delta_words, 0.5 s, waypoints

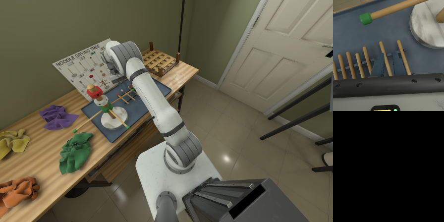R -288 579 557, 32 84 -43, -80 0 -59, 17. Base. Camera 673, 0 84 55, 100 0 0

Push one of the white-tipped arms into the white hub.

R right 2 down 59 away 12 ccw 13 B500500500
